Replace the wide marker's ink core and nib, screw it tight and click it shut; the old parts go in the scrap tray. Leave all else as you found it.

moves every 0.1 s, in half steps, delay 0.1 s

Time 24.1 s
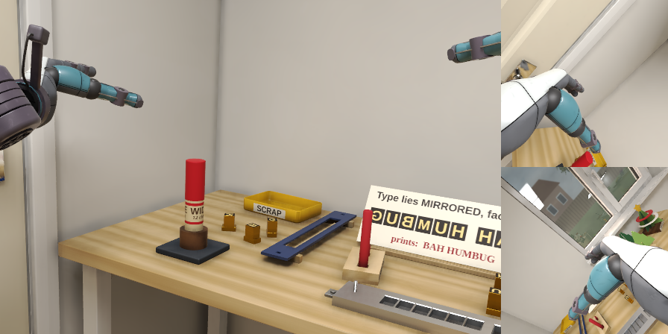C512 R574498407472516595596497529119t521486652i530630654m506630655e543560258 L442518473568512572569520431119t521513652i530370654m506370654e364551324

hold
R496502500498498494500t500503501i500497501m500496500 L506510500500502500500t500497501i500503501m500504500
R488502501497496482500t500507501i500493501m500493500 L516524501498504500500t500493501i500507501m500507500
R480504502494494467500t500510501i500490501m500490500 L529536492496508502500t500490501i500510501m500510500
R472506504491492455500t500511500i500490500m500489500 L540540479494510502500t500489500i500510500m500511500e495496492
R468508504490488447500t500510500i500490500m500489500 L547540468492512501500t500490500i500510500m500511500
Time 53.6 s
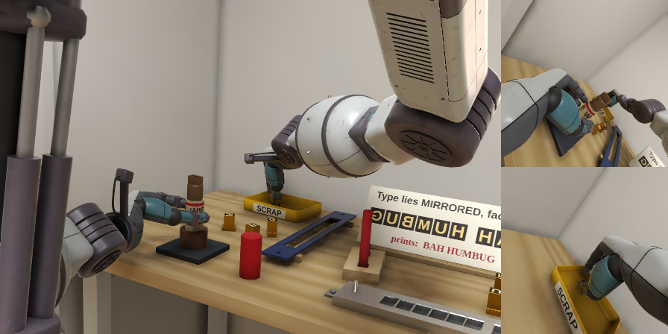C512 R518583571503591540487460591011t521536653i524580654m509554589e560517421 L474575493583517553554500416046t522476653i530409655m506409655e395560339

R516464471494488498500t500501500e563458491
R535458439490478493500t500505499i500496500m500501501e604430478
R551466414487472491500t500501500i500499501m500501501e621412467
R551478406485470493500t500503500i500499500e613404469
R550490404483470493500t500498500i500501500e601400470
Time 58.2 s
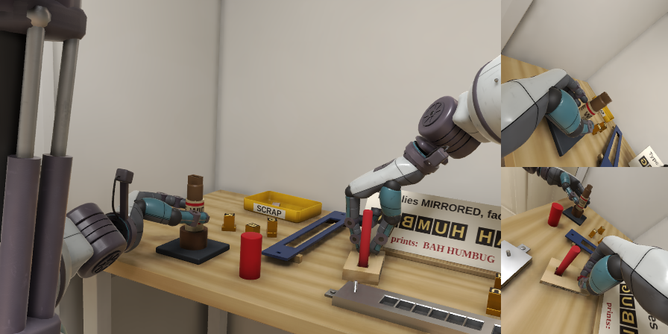C512 R557583485500600500412500548000t522547652i525570654m509554590e616480382 L474575493583517553554500416046t522476653i530409655m506409655e395560339

Rm500500496
Rm500500496
Rm500500496
hold
R500494500m500500496
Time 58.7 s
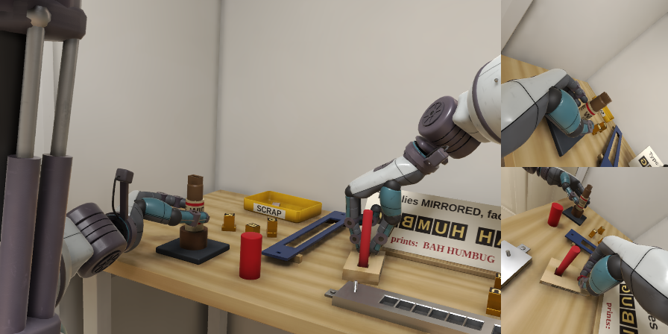C512 R557583485500600500412500548000t522547652i525570654m509554584e616480382 L474575493583517553554500416046t522476653i530409655m506409655e395560339

R500484500
R500472500
R500466500m500502498
R494452500500510500500
R482434503502530502500e519446483
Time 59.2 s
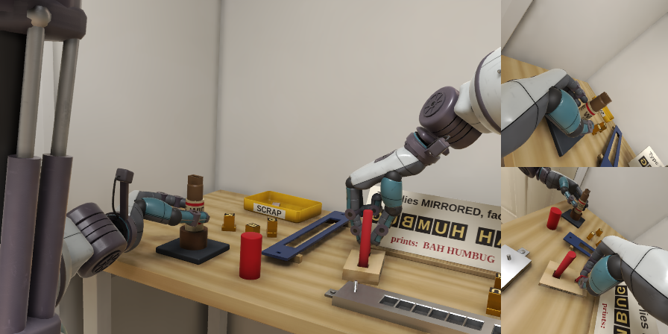C512 R557578485500600500412500548000t522547652i526569654m509554580e617478381 L474575493583517553554500416046t522476653i530409655m506409655e395560339

R470422504502544504500e521428482
R468422502502548506500e517426483
R466430499502544506500e513442485
R466438501502542506500e509462487
R462450501502540506500
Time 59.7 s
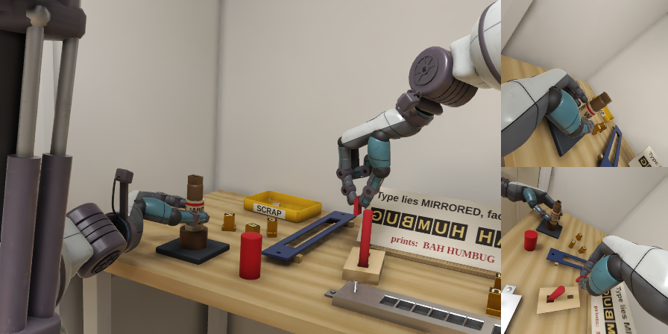C512 R550560486497600502433497575000t522547652i526569654m509556579e622462377 L474575493583517553554500416046t522476653i530409655m506409655e395560339

R456456505502542506500
R448464504502542506500
R437476505500544506500
R427484506500548506500
R417492508500550506500e473564542
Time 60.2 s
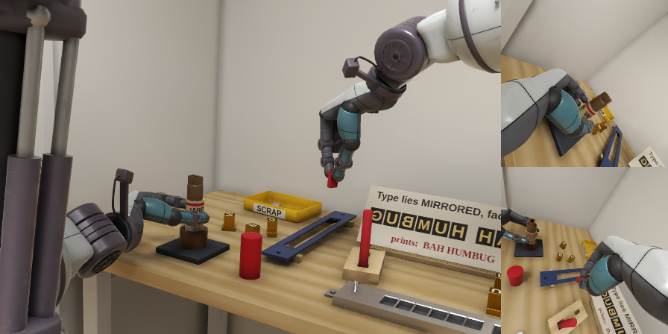C512 R537550486493600504466494594000t522547652i526569654m509556579e622464376 L474575493583517553554500416046t522476653i530409655m506409655e395560339

R413498507502552506500e464566555
R411500509501552508500e455566567
R411502507499550508500e446564574
R411500507497550508500e436562581
R409500507497550508500e425560586
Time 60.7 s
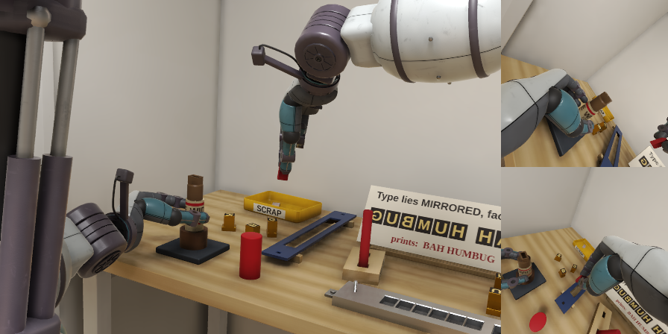C512 R513548489488599508515494599000t522547652i526569654m509556579e609483394 L474575493583517553554500416046t522476653i530409655m506409655e395560339

R407502505497550508500e415558588
R409502505496550506500e405556587
R411498505496550506500e397552584
R411496505495550508500e394550580
R419496504495544508500e400544569
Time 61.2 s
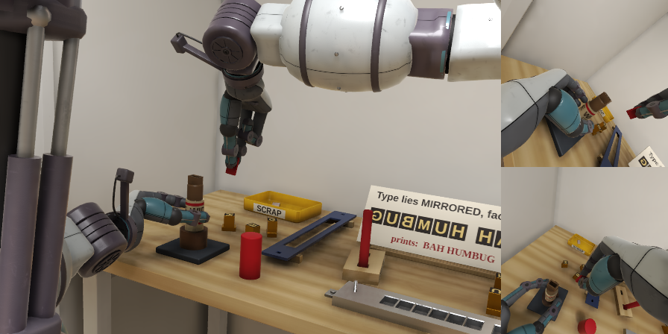C512 R493547490485598512553498585000t522547652i526569654m509556579e591495411 L474575493583517553554500416046t522476653i530409655m506409655e395560339

R436496503494534506500e416534552
R462496503496522502500t503513496e443518532
R484500501498510500500
hold
R500502498
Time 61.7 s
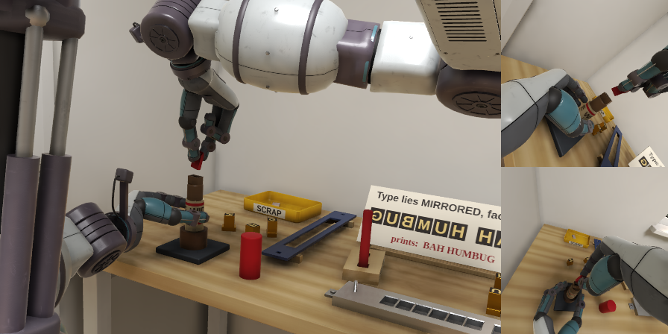C512 R479546492484598513574503568000t522547652i526569654m509556579e573502422 L474575493583517553554500416046t522476653i530409655m506409655e395560339

hold
hold
hold
hold
hold
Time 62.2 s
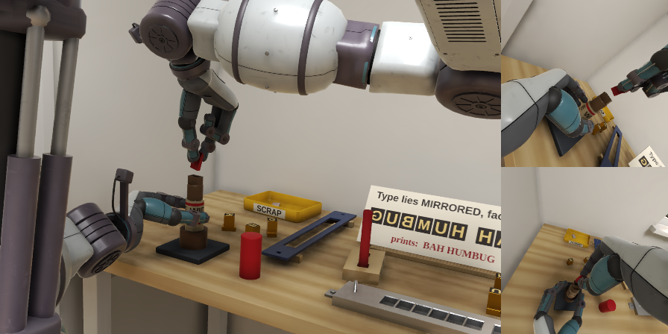C512 R479546491484598513574503568000t522547652i526569654m509556579e573502422 L474575493583517553554500416046t522476653i530409655m506409655e395560339

R498504498504504494500
R494510496507508488500
R492512495505506490500
R496510498
R500506500
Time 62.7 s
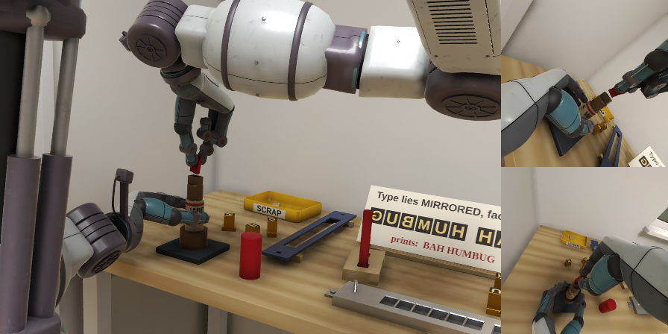C512 R478548491489598517576497565000t522547652i526569654m509556579e570503424 L474575493583517553554500416046t522476653i530409655m506409655e395560339

R502506500
R502506500
R502504498
R502502496
R502500496500500498500
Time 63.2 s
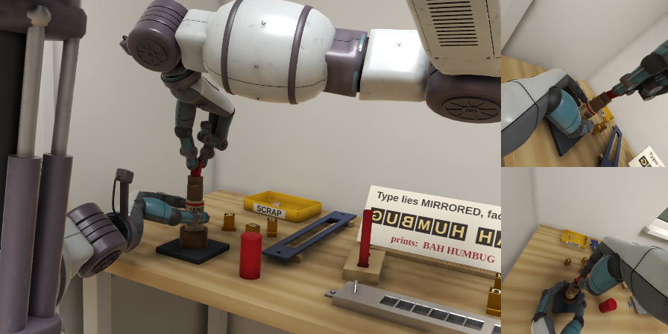C512 R479549490489598517576497565000t522547652i526569654m509556579e570504423 L474575493583517553554500416046t522476653i530409655m506409655e395560339

R500502500495500492500
R494502506487500485500
R489504509485500483500e463478537
R489506509485500481500e465464543
R492506505489500485500e471460538
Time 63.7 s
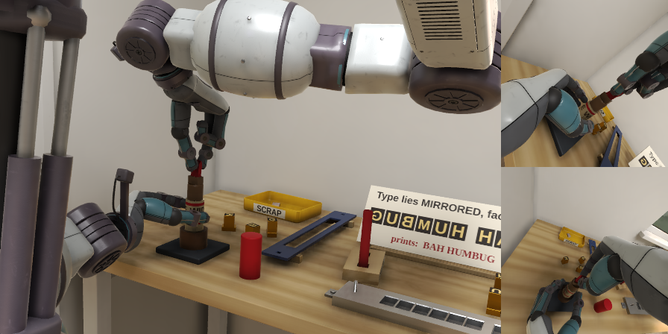C512 R478550491500600509576494565000t522547652i526569654m509556579e566501428 L474575493583517553554500416046t522476653i530409655m506409655e395560339

R494502506493500489500e478466528
R498502502
hold
R500500500498500500500
hold
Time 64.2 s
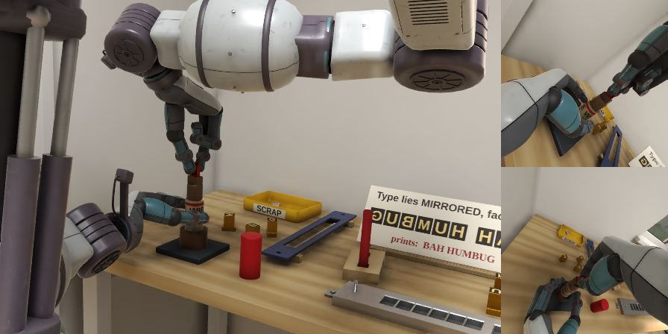C512 R477551491506600504575492566000t522547652i526569654m509556579e561495433 L474575493583517553554500416046t522476653i530409655m506409655e395560339

hold
R500504500t503517494i502482493e502490504
R500508500t504527489i504473487m500500501e504484506 Lt500498500i500502500m500502500
R500510500t505528488i505471486e502488504 Lt500495500i500505500m500505500
R500512500t505529488 Li500506500m500505500
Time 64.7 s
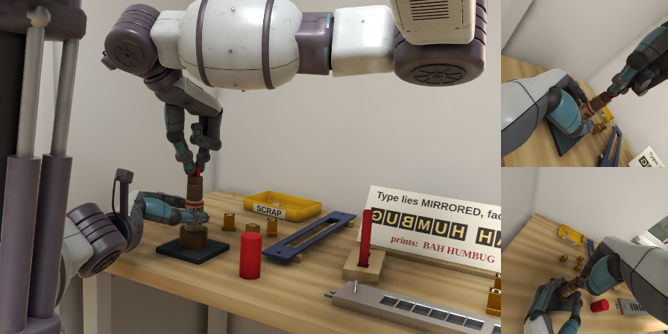C512 R477552492506600504575493566000t522547652i525569654m509556579e561493434 L474575493583517553554500416044t522475653i530410655m506410655e395560339

R500512500t505528488m500500499 Lt500496500i500506500m500505500
R500516500 Lt500497500i500506500m500505500
R500518500 Lt500497500i500506500m500505500
R500520500 Lt499497500i500503500m500505500
Rt504528488 Lt499496501i500500499m500501500
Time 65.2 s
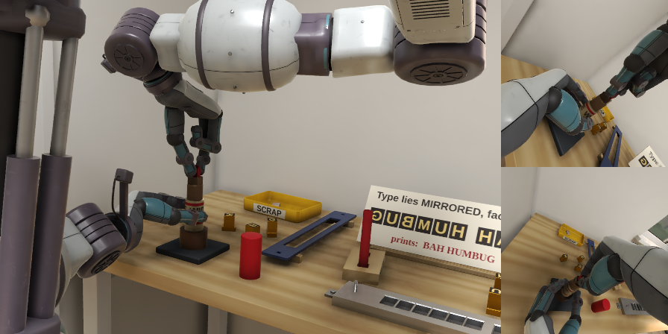C512 R477553492506600504575492565000t522548652i525569654m509556578e561493434 L474575492583517553554500416031t522469653i530418655m506418655e395560339

Lt500496499i500506498m500502499
Lt501484496i500514496m500506497
Lt503473491i499522494m500511496
R502516500 Lt503470490i499523493m500512496
R502508500 Lt503470490i499524492m501512496
R502500500
R500496500e502486506
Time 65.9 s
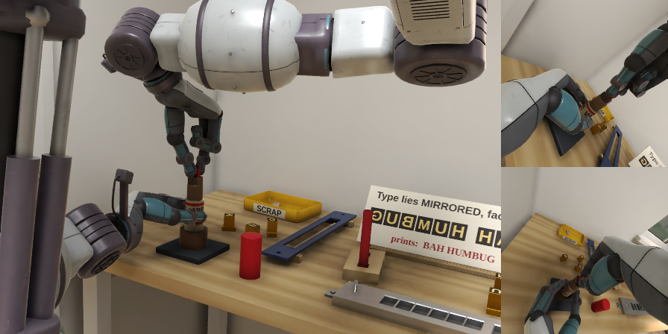C512 R477553492506600504575493566000t521548652i525569654m509556578e561494434 L474575493583517553554500416027t522467653i529420655m506419654e395560339

R500496500e501474510 Lt503469489m500511496
R500494500e501470510
Rt503522492i504478491e501472508
R500500500t501508498i501492498
R500502500t500499500i500501500
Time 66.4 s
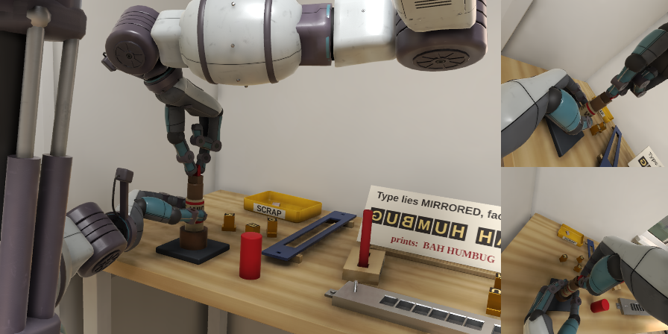C512 R477552492506600504575493566000t521548652i524570654m509556578e561488436 L474575493583517553554500416027t522467653i529420655m506420654e395560339

hold
Rt500499499i500500499
Ri500500499
Rt500498500i500502500
Rt500492500i499507500m500498503
Rt500492501i499509500m500499505
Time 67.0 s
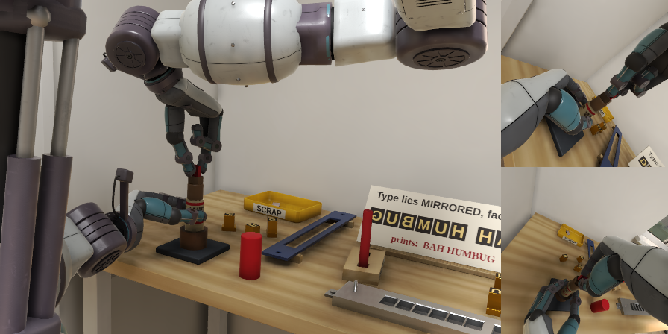C512 R477552492506600504575493566000t521545652i524572654m509556578e561488436 L474575493583517553554500416027t521467653i529420655m506419654e395560339

Ri499506500m500499510
R500500500i499502501
R500492500i500499501m500500504e502484504
R500480500m500500503e501468510
R498466500m500500503e503446516
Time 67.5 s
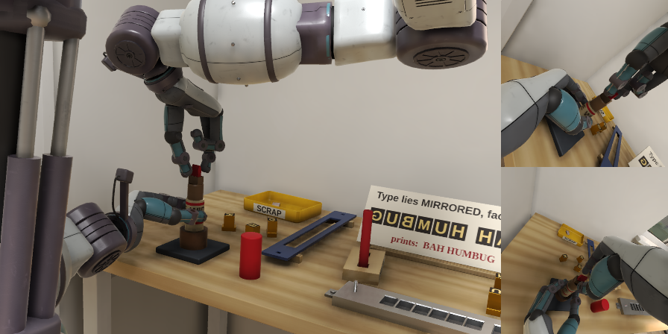C512 R477552492506600504575493566010t521537653i523580655m509554588e561487437 L474575493583517553554500416027t521467653i529420655m506419654e395560339

R498462498e503438518
R500462500m500500503e503440516
R500472500e501456510
R500486500e500476506
hold
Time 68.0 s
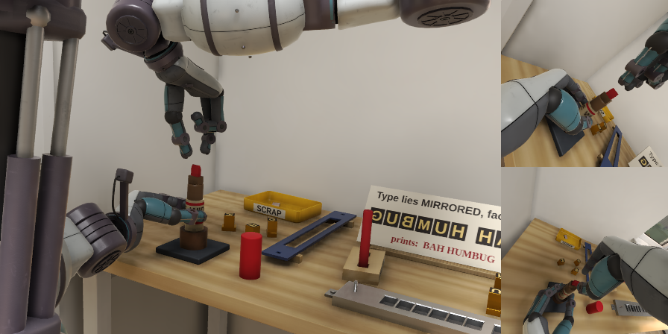C512 R477543492506600504575493566009t521537653i523579655m509554592e562473441 L474575493583517553554500416027t521467653i529420655m506419654e395560339

hold
hold
Ri500501500
Rt500494501i500508501m499500505
Rt500479503i501523503m498507527
Rt500465502i504535501m497535552
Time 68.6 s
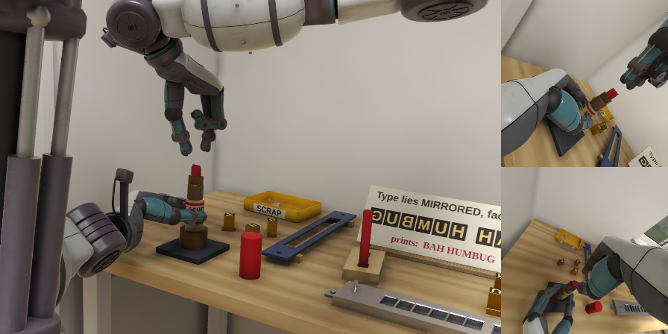C512 R477542492506600504575493566011t521536653i523581655m508554594e562472441 L474575493583517553554500416027t521467653i529420655m506419654e395560339

Rt501462499i508537498m501565553
Rt501468496i506527496m504561532
Ri506516496m502542509
Ri503506498m501520500
hold
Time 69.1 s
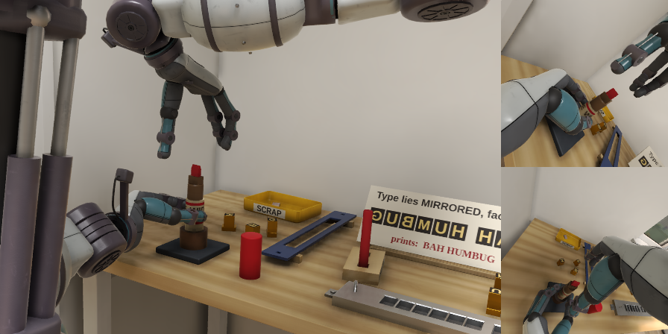C512 R477542492506600504575493566116t522489653i532628654m510621655e562472441 L474575493583517553554500416027t521467653i529420655m506419654e395560339

hold
R500502502500514502500t500501500i501501499m500498500e491490507
R500502502500528504500t499505501i501498499m500493500e481478515
R500504504500538506500t499508501i501495499m500490500e470470520
R502504506500546506500t500510501i500493499m500489500e466464519
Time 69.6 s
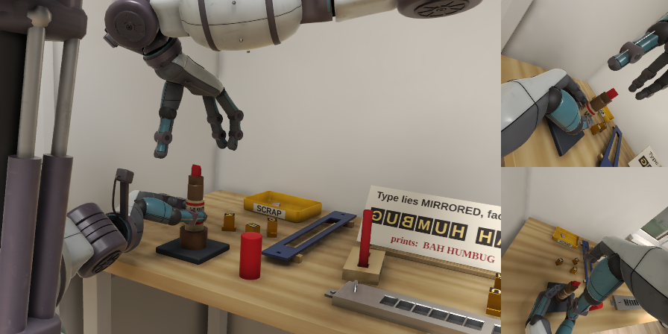C512 R477543492505600503581494558117t522488652i533623656m509627654e560470442 L474575493583517553554500416027t521467653i529420655m506419654e395560339

R502506504498550506500t500511500i500492499m500489500e464464521
R504504504498550506500t500511500i500491500m500489500e464462519
R502506504498544504500t500511500i500490500m500489500e471468516
R502500504498534504500t500510500i500489500m500489500e475470512
R500502502498518502500t500511500i500489500m500489500
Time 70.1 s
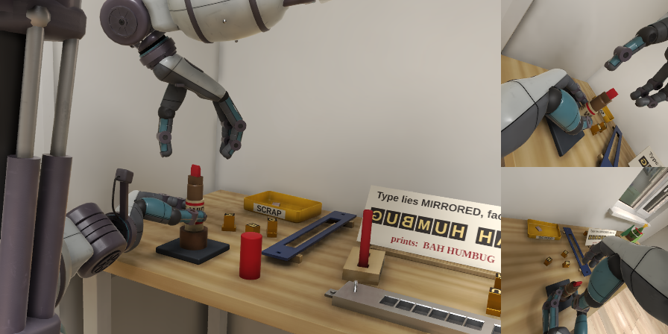C512 R478544493501600501598499520085t521505653i534610655m509610654e551461447 L474575493583517553554500416027t521467653i529420655m506419654e395560339

Rt500511500i500489500m500489500
Rt500511500i500489500m500489500
R500500500500500500500t500510500i500494500m500494500
Rt500509500i500495500m500495500
Rt500500499i500498500m500498500
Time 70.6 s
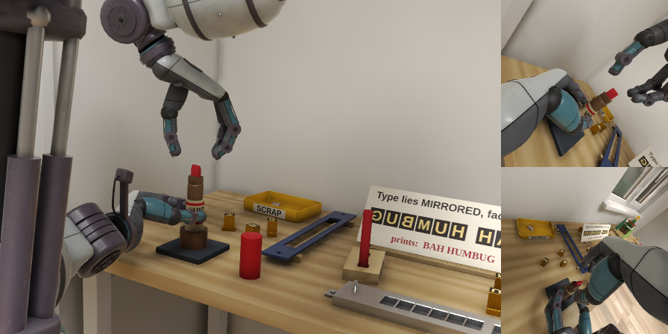C512 R478544493500600500599500511051t521522653i534593655m509593654e550460448 L474575493583517553554500416027t521467653i529420655m506419654e395560339

Rt501509499i500492499m500493499
Rt500500501i500498500m500498500
Rt500501500i500499500m500499500
Rt500511498i499495499m500495499
R500502500t500501500i500499500m500500501
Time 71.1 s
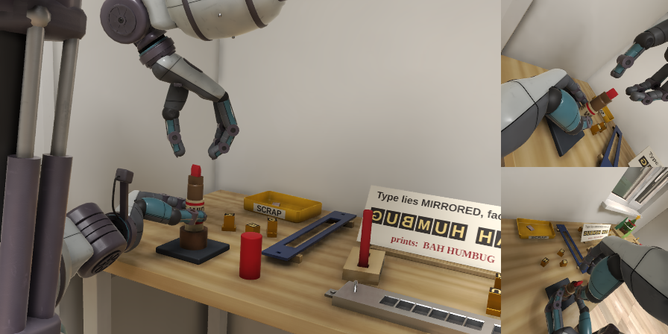C512 R477544493500600500599500511042t522526653i534589654m509589654e550460448 L474575493583517553554500416027t521467653i529420655m506419654e395560339

R500510498t500502500i500499500m500499500 Lt503469490i500522493
R502522498t499495501i501503501m500503501
R502538498e498532498
R502546498498500500500m500501500e496544496
R502548498e499552492
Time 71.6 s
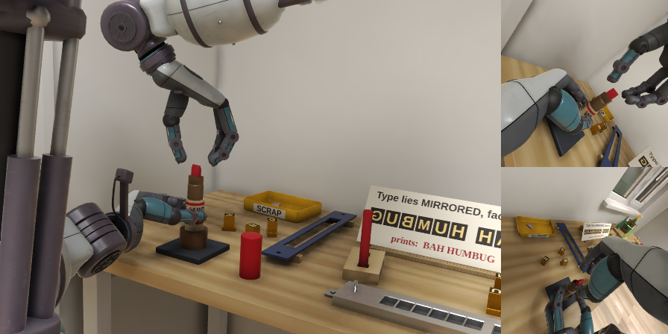C512 R478548493500600500599500511039t521529653i534588655m509588655e550463448 L474575493583517553554500416027t521467653i529420655m506419654e395560339

R500542500e496542494
R500542500e496534496
R500538500t500502500i500498500m500498500e496540494
R500526500t500505500i500494500m500495500e499532492
R500516498t500509500i500491500m500492500
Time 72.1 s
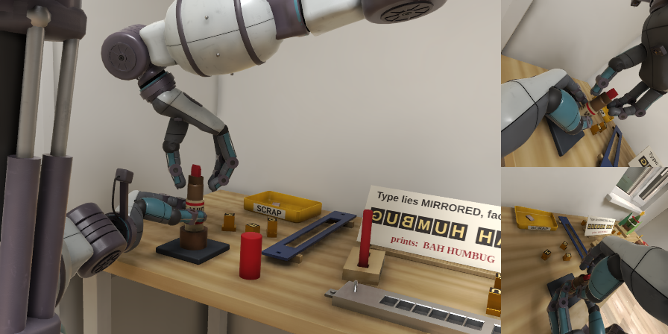C512 R478560493500600499599500511039t521528653i534588655m509588654e549474446 L474575493583517553554500416027t521467653i529420655m506419654e395560339

Rt500511500i500489500m500490500
Rt500510500i500494500m500490500
Rt500497500i500494500m500495500
Rt501505499i499496499m500498499
Rt502518495i498491497m499494497
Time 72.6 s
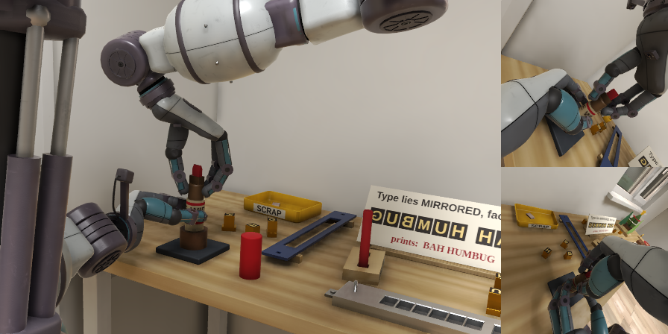C512 R478561492500600500599500512022t521535654i534577655m509577655e549476445 L474575493583517553554500416027t521467653i529420655m506419654e395560339

Rt503531490i498488495m499490495
Rt503534487i498485494m499488494
Rt503533488i497484494m499487494
hold
hold
hold
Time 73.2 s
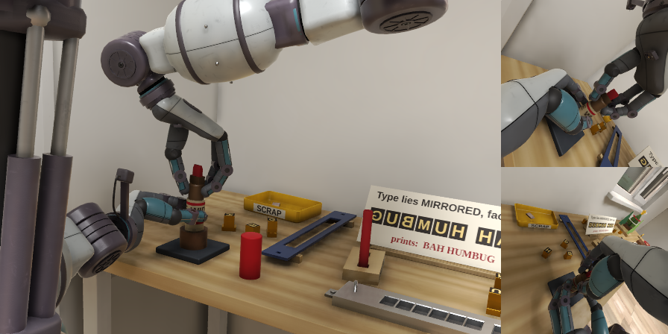C512 R478562492500600500599500511018t521537653i533576655m508576654e549476445 L474575493583517553554500416027t521467653i529420655m506419654e395560339

R500500500500466498500
R498500498500432500500e534454499
R498500498500404500500
R500500500502388500500e569424483
R502500500502380502500e580418474
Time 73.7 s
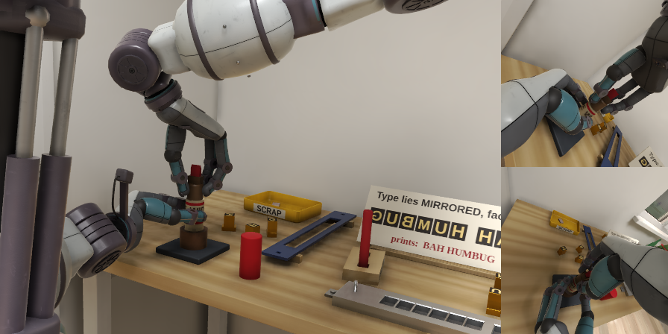C512 R477562492501600499581500558018t522537653i533576655m508575654e554469445 L474575493583517553554500416027t522467653i529420655m506420654e395560339

R502500500500380502500
R502500498498380502500e583432460
R502498500500384502500e573430460
R502498500500390504500e555430464
R502498500500396504500e532426476
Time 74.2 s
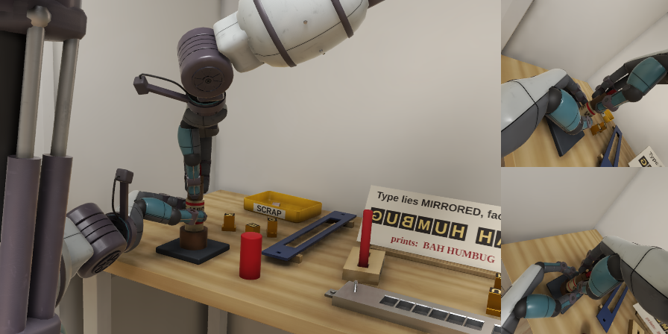C512 R477562492502600500490500600018t522537653i533576655m508575654e573450437 L474575493583517553554500416027t522467653i529420655m506420654e395560339

R502498500500402504500t501531489
R500500500500408502500
R500498502500414502500
R500498502498422502500
R500498504498432502500e385416533
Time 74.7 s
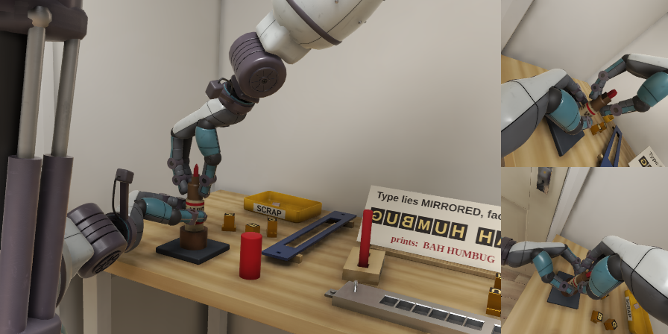C512 R477562492500600501417500555018t521537653i533576654m508576654e563422439 L474575493583517553554500416027t521467653i529420655m506420654e395560339

R500496502498438500500e416456526
R502498500498440500500t502530489i498484495e450488518
R502500498498430500500t501515496i499492498m500494498e473516516
R502496500500414500500t501500500i499500500m500499500e489540515
R500498500498410498500t500499500i499501500m500501500e501562514
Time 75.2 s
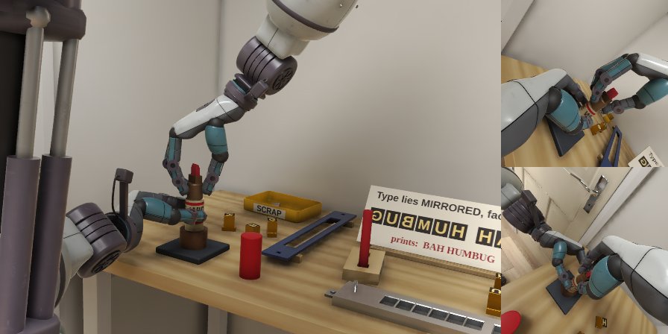C512 R477561492499600501400499505019t520537653i534576655m508576654e551419443 L474575493583517553554500416027t522467653i529420655m506420654e395560339

R500502500498426498500e505566512
R502500500498448498500t499501499i500501499m500501499e503550508
R502498500498474498500t500500499i500502500m500502500
Rt500496500i500506500m500506500
R500498500t500492500i500510500m501511500
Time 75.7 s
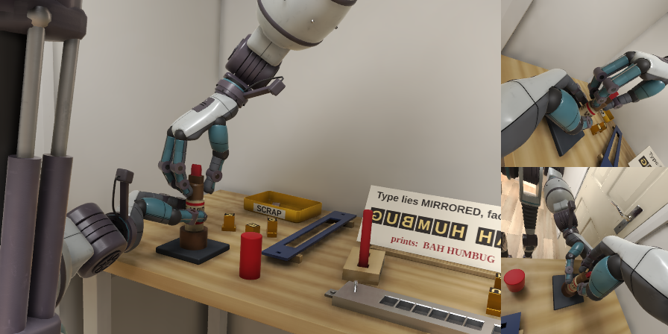C512 R477561492500600500409500457024t521534653i533579655m508579654e552431446 L474575493583517553554500416027t521467653i529420655m506420654e395560339

R500502498500500500500m501510500
R500502500t501496500m501505500
Ri501501500
R500500500500512500500e517504493 Lm500510497
R498500500500542500500t500501500
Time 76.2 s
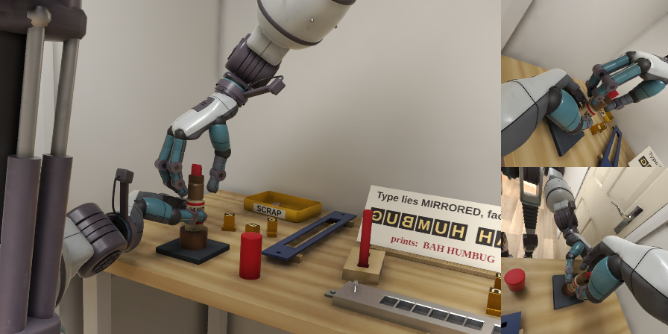C512 R477561492500600500409500458041t521527653i534588655m509588654e552431446 L474575493583517553554500416027t521467653i529420655m506420654e395560339

R500500500500574500500
R500500498500600500500
R500500498502614500500
R500500500502618500500
R500500500502618500500
